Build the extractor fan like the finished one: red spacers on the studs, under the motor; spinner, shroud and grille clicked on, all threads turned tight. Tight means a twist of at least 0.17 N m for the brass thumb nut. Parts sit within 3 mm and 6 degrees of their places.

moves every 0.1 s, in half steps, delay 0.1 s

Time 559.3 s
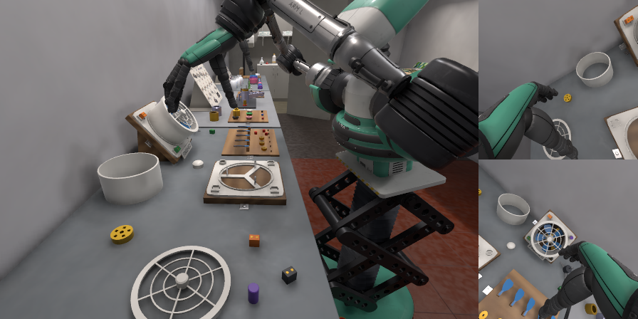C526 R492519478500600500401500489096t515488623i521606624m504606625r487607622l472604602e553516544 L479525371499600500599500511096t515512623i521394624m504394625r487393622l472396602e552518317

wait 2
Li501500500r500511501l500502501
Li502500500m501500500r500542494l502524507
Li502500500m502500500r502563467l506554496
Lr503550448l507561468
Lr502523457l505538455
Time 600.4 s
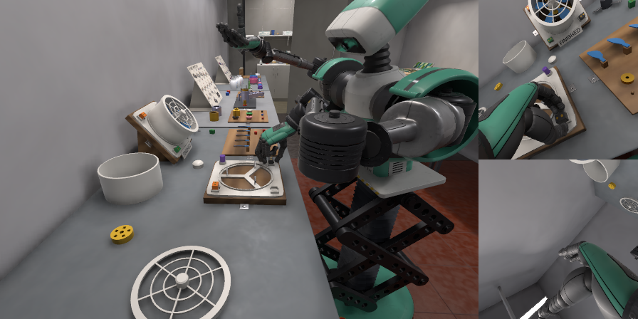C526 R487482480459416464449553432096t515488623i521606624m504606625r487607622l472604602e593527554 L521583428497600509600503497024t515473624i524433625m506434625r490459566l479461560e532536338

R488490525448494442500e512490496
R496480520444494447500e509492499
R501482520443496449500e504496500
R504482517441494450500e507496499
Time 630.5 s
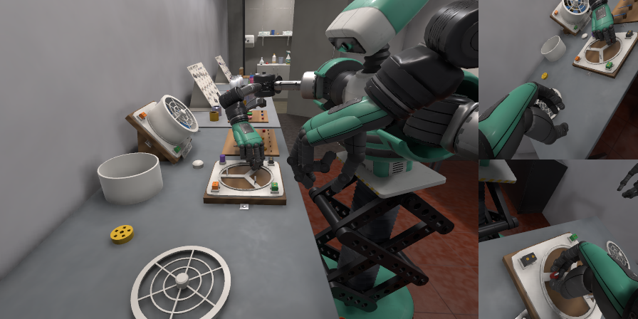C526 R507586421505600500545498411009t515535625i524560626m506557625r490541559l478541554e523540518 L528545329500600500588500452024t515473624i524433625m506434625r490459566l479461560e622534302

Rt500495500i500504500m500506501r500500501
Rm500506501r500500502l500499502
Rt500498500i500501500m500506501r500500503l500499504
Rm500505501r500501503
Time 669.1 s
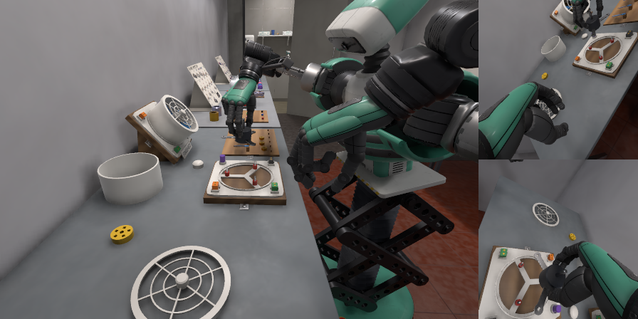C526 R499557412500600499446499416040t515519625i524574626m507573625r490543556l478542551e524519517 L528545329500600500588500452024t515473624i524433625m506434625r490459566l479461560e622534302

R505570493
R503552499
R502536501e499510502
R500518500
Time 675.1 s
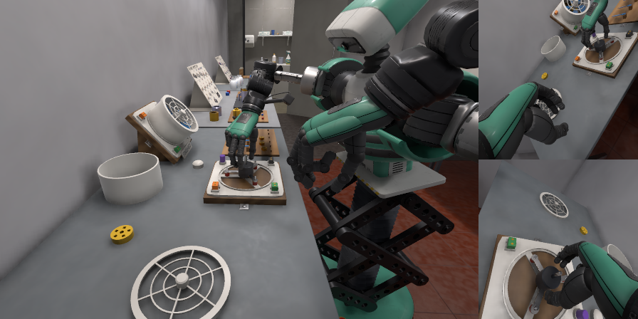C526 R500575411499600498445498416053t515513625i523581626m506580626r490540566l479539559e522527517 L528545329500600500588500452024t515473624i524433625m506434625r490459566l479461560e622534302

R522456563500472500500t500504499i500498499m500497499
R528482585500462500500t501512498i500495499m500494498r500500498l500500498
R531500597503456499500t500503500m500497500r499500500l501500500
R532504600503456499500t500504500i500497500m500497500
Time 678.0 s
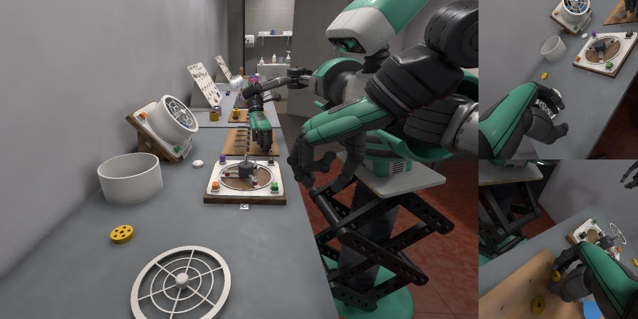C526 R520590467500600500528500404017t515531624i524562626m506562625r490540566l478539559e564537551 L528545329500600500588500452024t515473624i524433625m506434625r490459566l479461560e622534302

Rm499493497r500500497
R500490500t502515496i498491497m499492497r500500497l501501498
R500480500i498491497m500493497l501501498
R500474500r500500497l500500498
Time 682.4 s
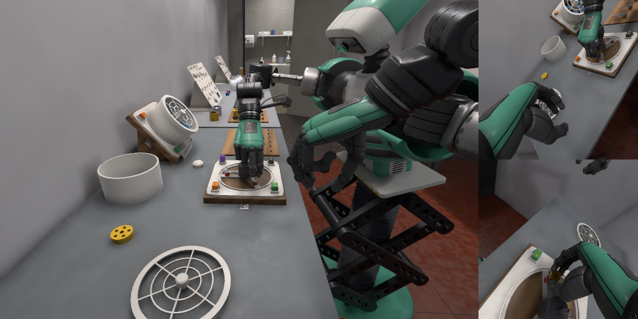C526 R507579397500600500497500400014t515532624i524561626m506561625r490543556l478542551e517528504 L528545329500600500588500452024t515473624i524433625m506434625r490459566l479461560e622534302

Rt501505498i499495498r500499501
R500500500t501505499i499496499r500499501l500500501
Rt501508498i499494498
Rt502513497i499492498m500496499
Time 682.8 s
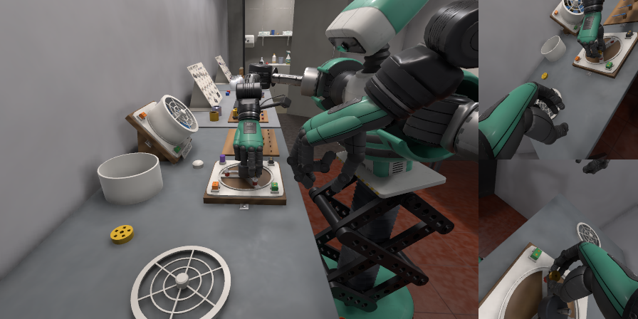C526 R506579397500600500497500400014t515531624i524561625m506560625r490542557l479541552e517529505 L528545329500600500588500452024t515473624i524433625m506434625r490459566l479461560e622534302

Rt502514496m500495498r500501499l500500499
R500500500t502513496
Rt501509497i498493497m500496498r500501498l500501499
Rt501506498i498494498m500498499
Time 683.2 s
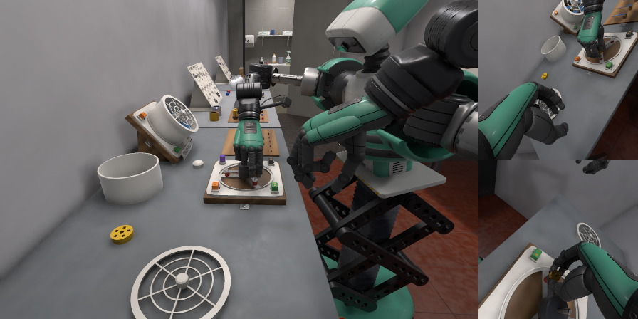C526 R506579397500600500497500400013t515533624i525561626m506560625r490543557l478541552e517529505 L528545329500600500588500452024t515473624i524433625m506434625r490459566l479461560e622534302

R503500499t501505499i498495499m500499500r499500500
Rt501508498r500500501l501499501
Rt502510497i499494498m500497499
R500500500t501508498i499494498m500498499l501500500
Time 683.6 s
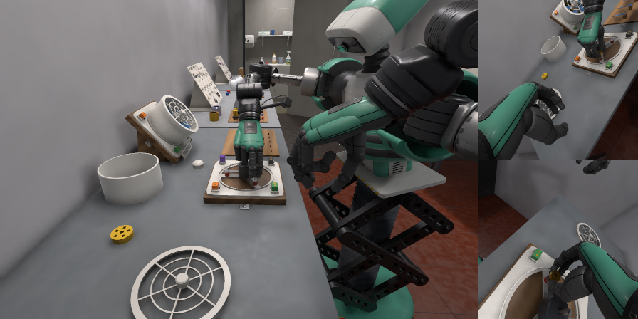C526 R507579397500600500497500400014t515532624i524561626m506561625r490543557l478542551e517529504 L528545329500600500588500452024t515473624i524433625m506434625r490459566l479461560e622534302

R500504500t501505499i499495498
R500508500r500499500l500500501
Rr500499501
R500502500t501507498
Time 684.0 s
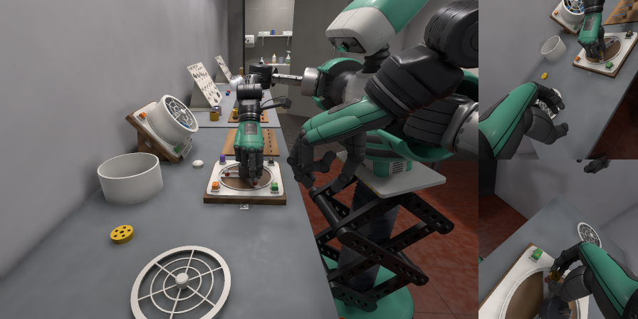C526 R507580397500600500497500400014t515531624i524561626m506560625r490543557l479542552e517529504 L528545329500600500588500452024t515473624i524433625m506434625r490459566l479461560e622534302

hold
Rt501508498r500500499
R500500500t501509498i499494498m500497499r500501499l500500499
R500506500r500501498
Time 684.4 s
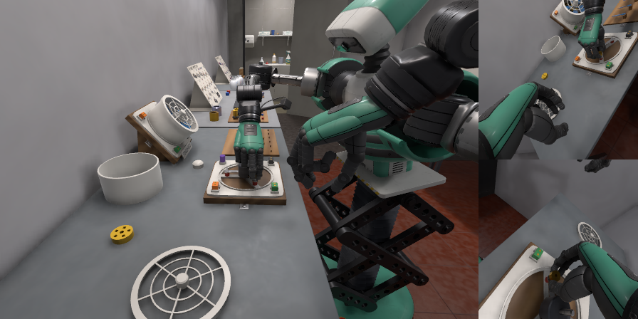C526 R507580397500600500497500400014t515532624i524561626m506560625r490542558l478541553e517529504 L528545329500600500588500452024t515473624i524433625m506434625r490459566l479461560e622534302

R500512500l500501499
R500510500
Rt502507498m500498499
Ri499495498l501500500
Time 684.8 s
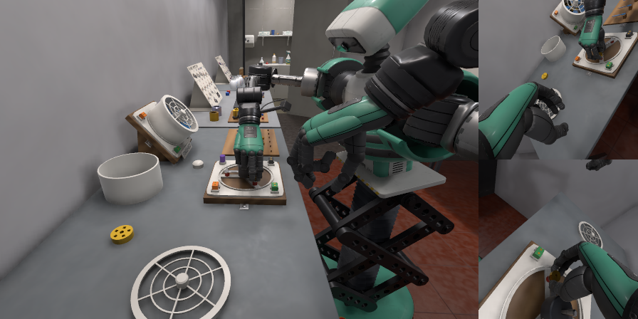C526 R506582397500600500497500400014t515531624i524560625m506560625r490543556l478542551e517530504 L528545329500600500588500452024t515473624i524433625m506434625r490459566l479461560e622534302

Rt502506499i499496499m500499500r500500501
R500502500500506500500t502508498i499495499l501499501
R502502501500536500500t502511497i499494498m500497499
R502504501501570498500t502510497i499494498r499500499l500500499
R502504501501590498500t502507498i499495498m500498499l500500499e500472489
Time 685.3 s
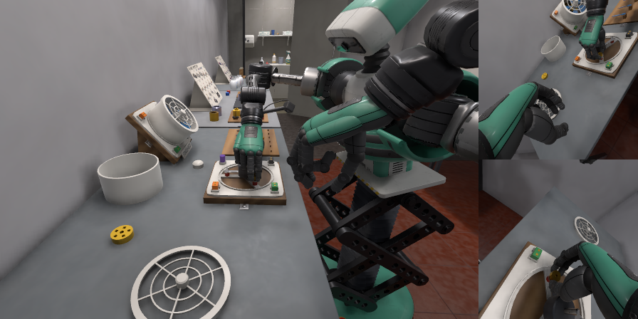C526 R506582397500600500481500402013t515532624i524560625m506560625r490543557l479541552e517528505 L528545329500600500588500452024t515473624i524433625m506434625r490459566l479461560e622534302

R502504501503600499500
R502504501502604501500t502508498m500497499
R500504500502612501500t503511497i498493498m500495498
R500504500500622500500t503514496i498491498m500494498e486488397
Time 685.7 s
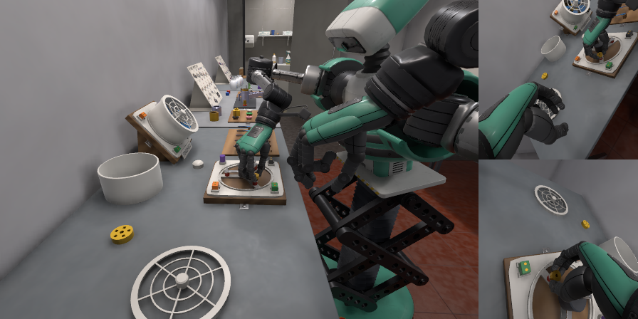C526 R507582397501600500422501438013t515532624i524561625m506561625r490543556l478541551e516523499 L528545329500600500588500452024t515473624i524433625m506434625r490459566l479461560e622534302

R500504500500626500500
R502504501502622501500t502511497i499493498m500496499e498500384
R502504501504582502500t501504499i499498499m500499500
Rt500499500i500501500m500501500
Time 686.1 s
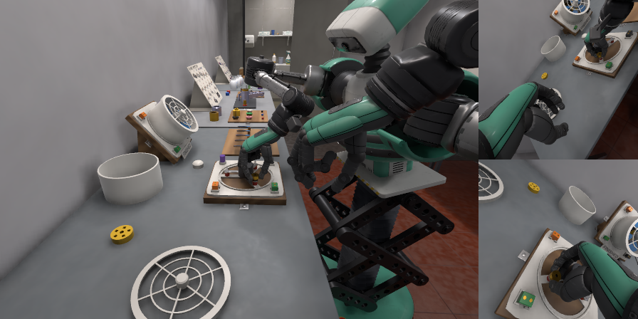C526 R507581397500600499401501517013t515532624i524560626m506560625r490543556l478541551e514522479 L528545329500600500588500452024t515473624i524433625m506434625r490459566l479461560e622534302

R502504501501508498500i500502500m500501500
Rt501498500i500502500m500502500
Rt500498500i500502500m500503500
R500500500t500497500i500502500
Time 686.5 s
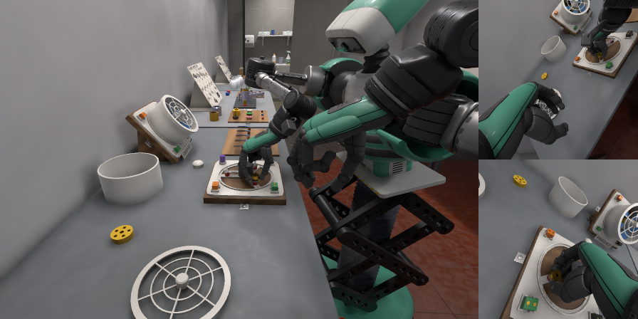C526 R507582397501600499403501524018t515530624i524563626m506562625r490543556l478541551e514523474 L528545329500600500588500452024t515473624i524433625m506434625r490459566l479461560e622534302

Rt500499500m500502500
Rm500502500
Ri500501500m500501500r500499501l500499501
Rm500501500r500499504l501498503
R500498500501500503500t500499500l501499505
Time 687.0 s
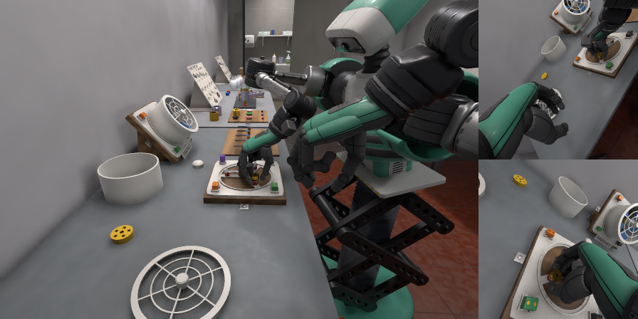C526 R507582397501600499403501524022t515529624i524565626m506565625r490542557l478541552e514523474 L528545329500600500588500452024t515473624i524433625m506434625r490459566l479461560e622534302

R502496501501494503500r500499507
R500496500499454502500l500500502
R497498501500408500500r500499504l500500502e499492586
R498500504500382500500
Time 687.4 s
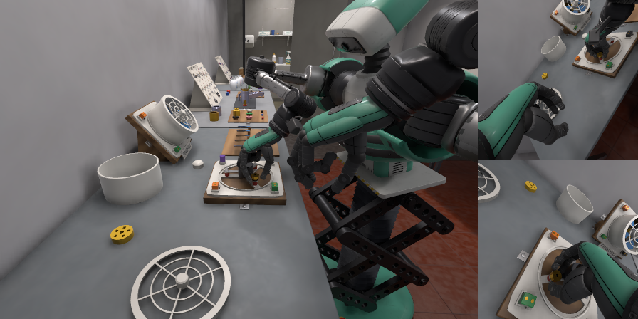C526 R507581397500600500400500503023t514528624i524565626m506565625r490541564l478540556e514522477 L528545328500600500588500452024t515473624i524433625m506434625r490459566l479461560e622534302

R501498503498376499500r500500502l500500502e511510615
R500498500498382499500r500500501l500500502
R498496499497392501500e516506576
R500498500497400501500t501504501i500496500m500496501e515498554
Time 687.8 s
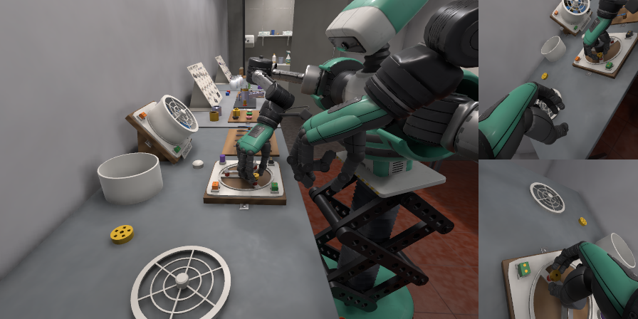C526 R507581397500600501431501428023t514528624i524565626m506565625r490540566l478540559e516523498 L528545329500600500588500452024t515473624i524433625m506434625r490459566l479461560e622534302

R500498500496406500500e509502530
R498496499496410498500t501502500i499498500m500499500
R498498499498432499500t501509497i499495498m500497498r500500498l501500499
R501498498498466499500t500502499i500498499m500498499r501500500l501499501
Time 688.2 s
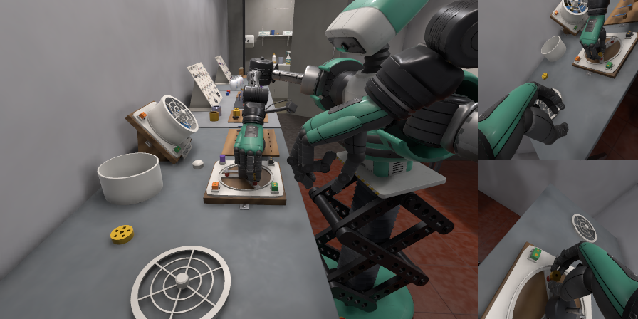C526 R507581397500600500489500401017t515531625i524563626m506563626r490540566l478540559e517525505 L528545329500600500588500452024t515473624i524433625m506434625r490459566l479461560e622534302

R501500498498514499500m500499500
R502500501500556500500t500509498i499495499m500496499r500500499l500500499
R502500501502580501500t501519494i498492498m500492497r499500497l500500497e501490498
R503502499500594500500t503522492i498490496m500490495l501500497e491536481
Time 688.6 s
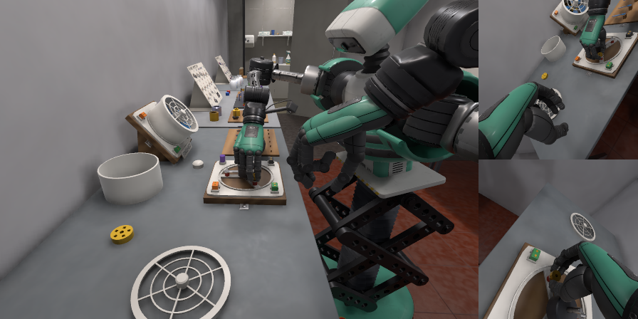C526 R507581398500600500472500404014t515533624i524561625m506562625r490540565l479539559e517524505 L528545329500600500588500452024t515473624i524433625m506434625r490459566l479461560e622534302

R498502499500608500500t503517494i498491497m500491496r500500497l501501497e483540458
R498500499500616500500t503514496i499493498m500493497r500500497
R499500497502622501500t502512496m500494498l500500498
R499502497502626501500t501506498i499497499m500497499r500500499l500499500e487492384
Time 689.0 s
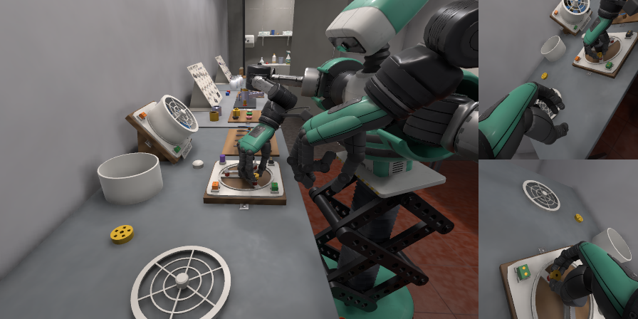C526 R507581397500600500413500450013t515533624i524561625m506562625r490540561l479540555e515529497 L528545329500600500588500452024t515473624i524433625m506434625r490459566l479461560e622534302

R501502498502626501500t500501500i500501500m500501500r500500502l500499501e496488377
R502500501502594501500t500500499i500502500r500500502
R502500501502546501500t500499500i500502500m500502500
R499502502501482498500i500502500m500502500e500490515
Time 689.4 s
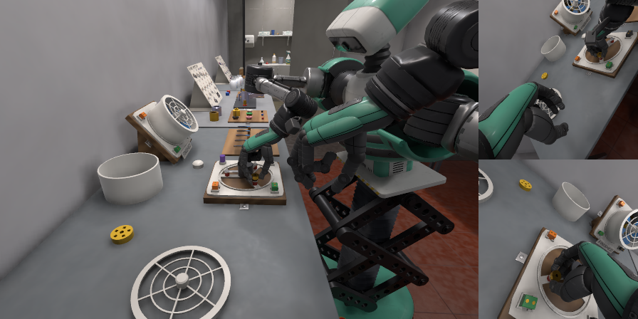C526 R507581397499600499402499522016t514532624i524562625m506563625r490540562l479539556e513528476 L528546328500600500588500452024t515473624i524433625m506434625r490459566l479461560e622534302

R498502504501422498500t501499500i500502500
R498500504500388500500
R501498503500376500500e509504614
R499498502499378502500
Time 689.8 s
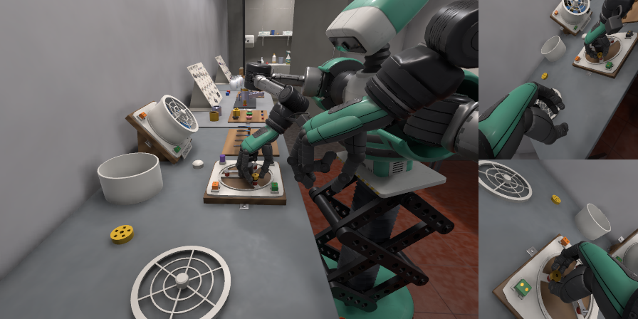C526 R507582397500600500405500468020t515530624i524564625m506565625r490540562l479539556e513527486 L528545329500600500588500452024t515473624i524433625m506434625r490459566l479461560e622534302

R497496501497386501500t500499500r500500501l500500501
R500498500498394499500t500502500i500497500m500496500r500500504l500500504e515510563
R500498500496400498500t500504500i499498500m500498500r500500503l500500503e512502535
R498496499496404500500t501513497i499494499m500494498r500501500l501501500
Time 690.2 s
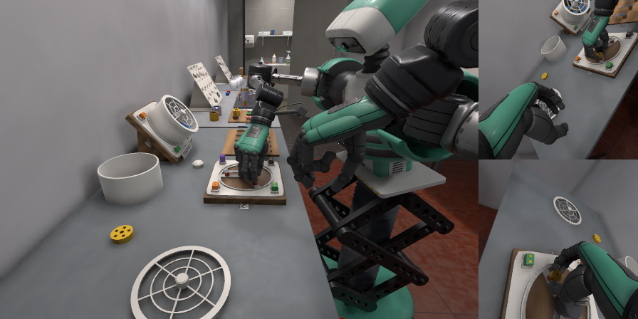C526 R507582398500600501456501410018t515531624i524564625m506563625r490540565l478539558e516529503 L528545329500600500588500452024t515473624i524433625m506434625r490459566l479461560e622534302

R499496497496426500500t502522492i498490496m499491495r500500497l501501497
R501498498498462499500t502525489i498487495m499489494r500500497
R501498498498508499500t502523491i498489496m499491496r500500497l501500498
R501496498500552500500t501524490i498487496m500489496r500500497l500500498e503468503
